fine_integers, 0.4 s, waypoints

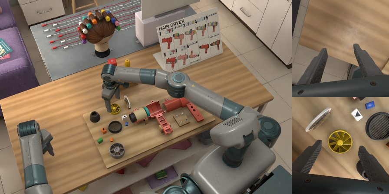R 757 76 76, 0 0 -100, -49 87 0, 88. L 617 526 181, 0 0 -100, 35 -94 0, 63. Base. Camera -149 546 1502, 47 -36 -80, -61 -80 0
75705,7595,7552,7884,-30402,55,8783,61737,52603,18074,-30902,-5519,40,6281,0,0,0

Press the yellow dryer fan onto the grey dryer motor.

75568,7384,7529,7887,-30402,56,8783,61735,52609,18064,-30898,-5517,41,6281,1,0,-1
